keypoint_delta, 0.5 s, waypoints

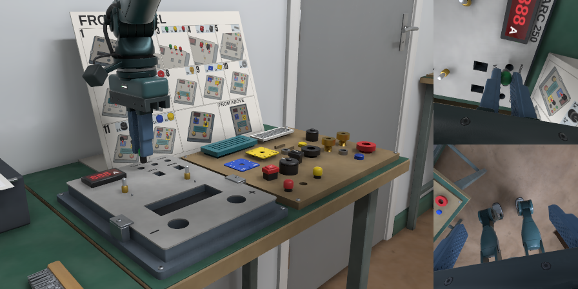R 526 -1 836, 0 100 0, 99 0 15, 110. L -129 212 663, 1 100 0, -67 0 74, 14. Base. Camera 269, 0 30 95, 100 1 0

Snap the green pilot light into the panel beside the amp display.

R500500500 L496506501508499490489499511 B500500500
